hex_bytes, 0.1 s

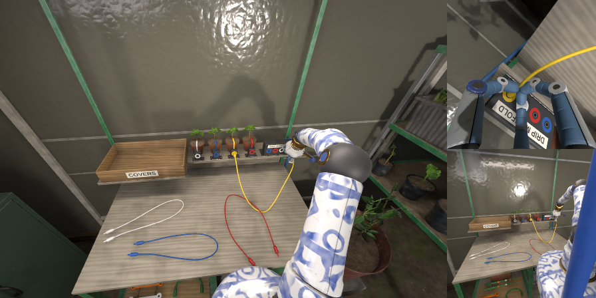R 355 596 706, 13 85 52, -95 25 -17, 0, tips 0 -13 133, 5 2 133, -4 2 133. Base. Camera 795, 0 62 79, 100 0 0

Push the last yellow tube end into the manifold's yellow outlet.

800800800800800800CE6800800800800800800800800800800800800
